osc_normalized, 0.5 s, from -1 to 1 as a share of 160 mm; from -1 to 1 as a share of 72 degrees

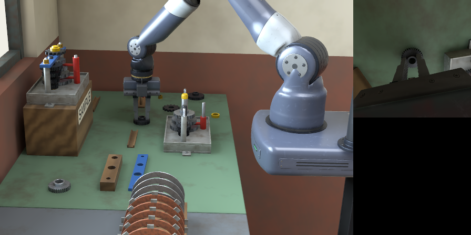R 497 -235 28, 0 0 -100, -100 -9 0, 23. Camera 368 1437 669, 1 -93 -36, -100 -2 2

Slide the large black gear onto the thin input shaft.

[-0.120, 0.279, 0.445, -0.002, 0.000, -0.024, 0.76]
